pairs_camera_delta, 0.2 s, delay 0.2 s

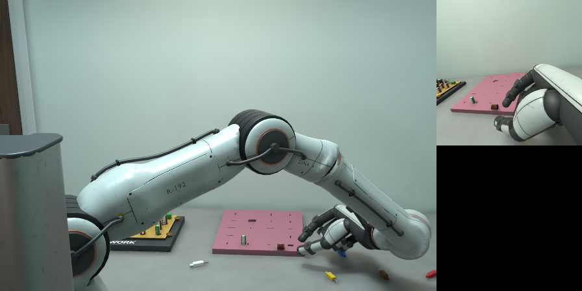R 220 246 1305, -71 54 44, 19 -46 87, 9, tips 30 42 177, 30 87 177, 8 57 91, -14 53 84, -30 54 77. Base. Camera 593, -3 -97 -23

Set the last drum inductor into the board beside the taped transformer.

position x=+0 y=+0 z=+0 rotation rx=+0.0 ry=+0.1 rz=+0.0 grip=-9 thumb thumb_x=+0 thumb_y=+11 thumb_z=+0 index index_x=+0 index_y=+5 index_z=+1 middle middle_x=+0 middle_y=+0 middle_z=+0 ring ring_x=+0 ring_y=+0 ring_z=+0 little little_x=+1 little_y=+0 little_z=+0 | base forward=+0 left=+0 turn_left=+0.0
